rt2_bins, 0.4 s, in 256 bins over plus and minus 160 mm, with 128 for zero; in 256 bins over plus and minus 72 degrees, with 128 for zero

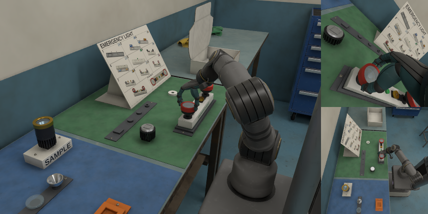R 334 -131 875, 0 1 -100, 97 -26 -1, 51, tips 13 7 105, 20 70 105, 5 71 105. Base. Camera 24 747 1357, 38 -80 -47, -90 -44 1

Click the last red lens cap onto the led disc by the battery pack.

0 127 128 122 128 129 128 142 128 128 128 128 128 128 128 128 128 128 128 128
